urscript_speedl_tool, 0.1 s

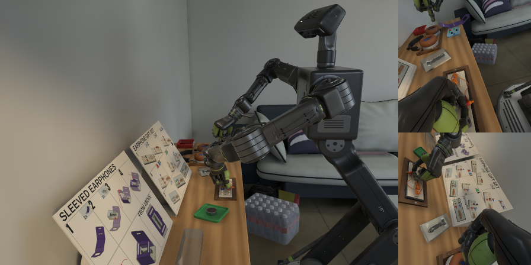R 87 429 1465, -33 94 6, -70 -20 -69, 0, tips 21 44 80, 17 47 124, 6 44 75, -10 41 66, -22 39 60. L 109 552 1183, 34 94 -6, 9 -10 -99, 0, tips 17 -38 106, 19 -56 108, 6 -43 74, -10 -41 66, -22 -39 59. Base. Camera 567, -1 25 97, 100 3 0

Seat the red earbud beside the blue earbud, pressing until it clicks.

speedl(in_tool([0.000, 0.000, 0.000, 0.00, 0.00, 0.00]), a=5) # right
rq_move(255) # right
set_thumb([0.000, 0.000, 0.000]) # right
set_index([0.000, 0.000, 0.000]) # right
set_middle([0.000, 0.000, 0.000]) # right
set_ring([0.000, 0.000, 0.000]) # right
set_little([0.000, 0.000, 0.000]) # right
speedl(in_tool([0.000, 0.000, 0.000, 0.00, 0.00, 0.00]), a=5) # left
rq_move(255) # left
set_thumb([0.000, 0.000, 0.000]) # left
set_index([0.000, 0.000, 0.000]) # left
set_middle([0.000, 0.000, 0.000]) # left
set_ring([0.000, 0.000, 0.000]) # left
set_little([0.000, 0.000, 0.000]) # left
set_base([0.000, 0.000, 0.00])
